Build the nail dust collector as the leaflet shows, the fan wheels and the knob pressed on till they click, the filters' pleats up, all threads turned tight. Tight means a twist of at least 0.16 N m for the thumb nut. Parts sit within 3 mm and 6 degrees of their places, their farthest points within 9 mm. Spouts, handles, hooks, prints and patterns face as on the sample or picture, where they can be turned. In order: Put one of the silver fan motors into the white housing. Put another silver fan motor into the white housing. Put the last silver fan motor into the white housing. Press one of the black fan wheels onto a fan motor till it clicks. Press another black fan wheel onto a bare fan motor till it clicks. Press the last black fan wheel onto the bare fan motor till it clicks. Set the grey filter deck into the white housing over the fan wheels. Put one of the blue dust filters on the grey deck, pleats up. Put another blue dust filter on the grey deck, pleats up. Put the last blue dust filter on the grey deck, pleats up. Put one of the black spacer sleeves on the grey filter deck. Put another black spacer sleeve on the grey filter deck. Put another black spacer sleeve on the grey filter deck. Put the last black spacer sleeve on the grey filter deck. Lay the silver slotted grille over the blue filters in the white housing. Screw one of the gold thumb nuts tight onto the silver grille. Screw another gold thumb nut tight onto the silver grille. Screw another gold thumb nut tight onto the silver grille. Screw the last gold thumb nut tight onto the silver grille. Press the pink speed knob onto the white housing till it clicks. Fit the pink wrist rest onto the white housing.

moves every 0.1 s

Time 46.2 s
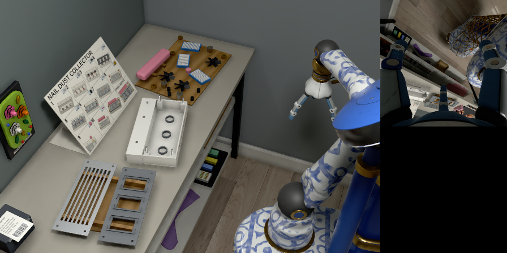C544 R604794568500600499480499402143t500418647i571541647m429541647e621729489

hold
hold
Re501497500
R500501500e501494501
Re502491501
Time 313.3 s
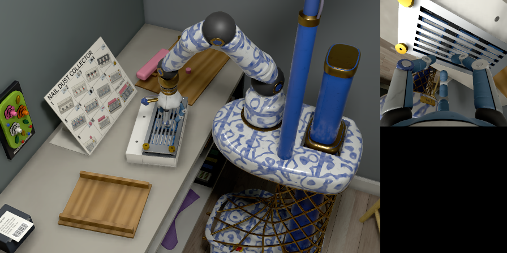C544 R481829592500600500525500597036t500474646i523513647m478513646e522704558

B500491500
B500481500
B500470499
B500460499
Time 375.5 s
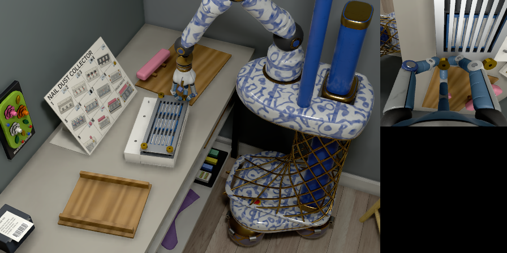C544 R494839636500600500430501572020t500482645i516508646m485509646e539709625

R500498500499561501500e504506476
R501498500500561501500
R501498500500561500500
R500499501499561500500
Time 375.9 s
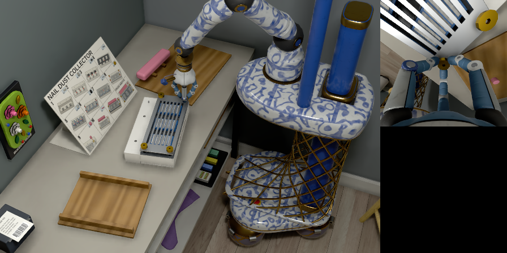C544 R494839636500600500512500599020t500482645i516508646m485508646e540712615

R501498501499561501500
R501498501500557501500
R500498500500536500500
R500498500500514500500
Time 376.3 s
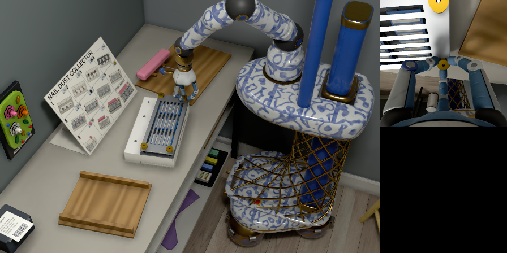C544 R494839636500600500570500571020t500482646i515508646m485508646e541715608

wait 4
R501497501
hold
Ri486492492m513493493
hold
hold
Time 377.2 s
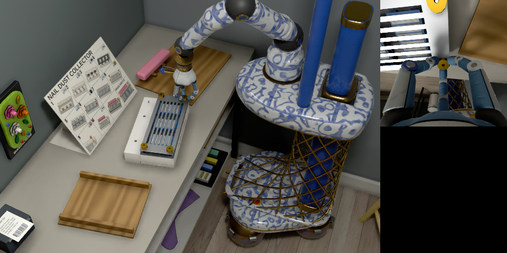C544 R494839636500600500571500571020t500482646i515508646m485508646e541715608

R501497501500525500500t500506497i493496496m507496496
R501497501500550500500t500499500i499500500m500499500
R501497501500560500500i501501500m499501500
R500497501500553501500t500499500i502501500m499501500e504513480
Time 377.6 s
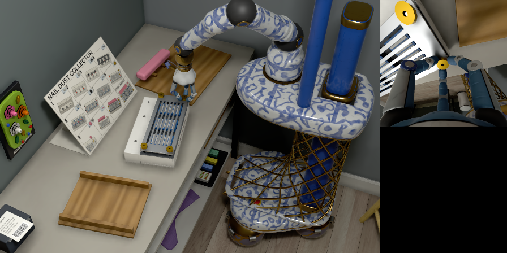C544 R494839636500600500595500533022t500479646i516508646m483508647e542718603

R500499500500512501500t500499499i502501499m499501499
R501500500500467500500t500498499i503502500m499501499
R500500501500444499500t500496500i505503501m496503500
R500500500501439499500i505503501e498488519
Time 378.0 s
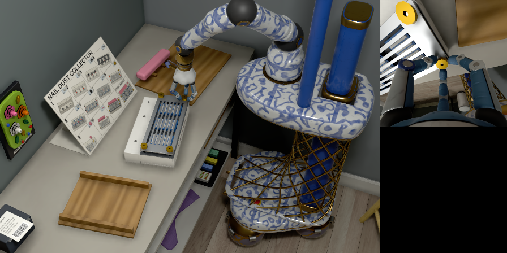C544 R494839637500600500594500534027t500477646i518509646m482510646e541717605

R500500499501438500500i503503501
R500499500501438500500
R499499501500439499500e498490520
R499499500500439499500
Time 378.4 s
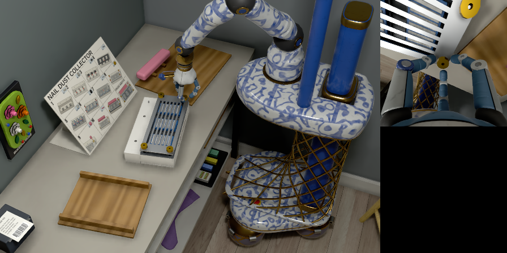C544 R494838636500600500531500595035t500474646i522512647m478512647e541712614

R500500500501439500500i501500500
R500500500501439500500
R500500500501439499500
R500499500500439499500
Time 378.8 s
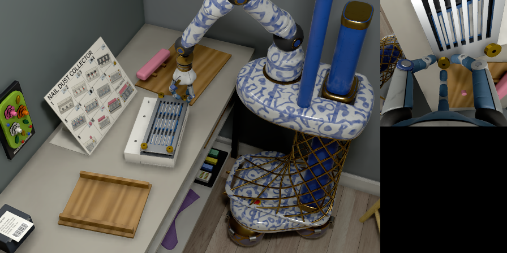C544 R494839636500600501436500577035t500474646i522512647m478512647e540709622

R500499500500439500500
R500500500501439500500e498496518
R499500500501439499500
R499500500501439499500
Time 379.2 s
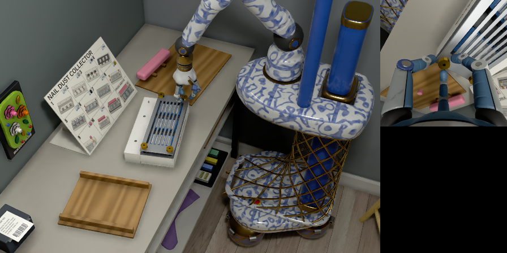C544 R494839636500600500400500510035t500474646i522512647m478512647e539707631

R500499501501439500500
R501500500501439500500
R501500500501439499500
R500500500501439499500e498500516
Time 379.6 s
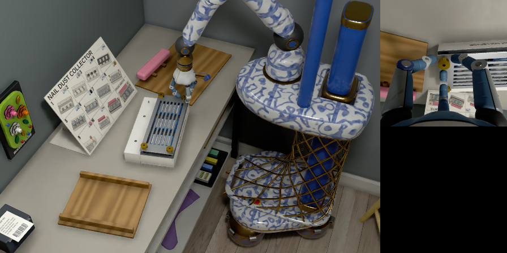C544 R494839636500600500439500421035t500474646i522512647m478512647e538706640

R500500500501439499500
R500500499501439499500
R500500500501440500500
R500500500500440500500
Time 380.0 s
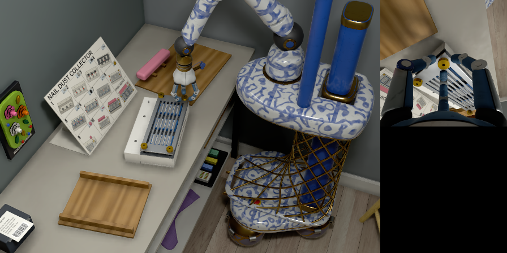C544 R494839636500600500524500403035t500474646i522512647m478512647e537707647

R501500500501439499500
R500500500501443500500
R500500500500464500500
R500500500500487500500
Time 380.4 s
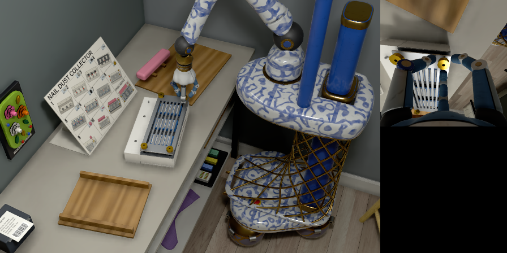C544 R494838636500600500584500445035t500474646i522512647m478512647e536708655

R500500500500498500500
hold
hold
hold
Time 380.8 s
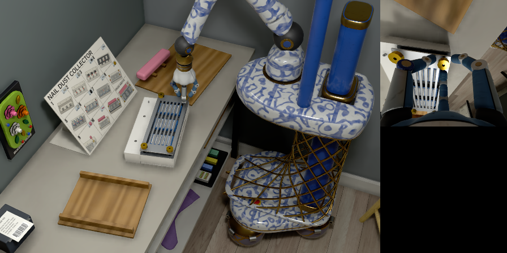C544 R494839636500600500585500447035t500474646i522512647m478512647e536708655

hold
R500500500
R500501499
hold
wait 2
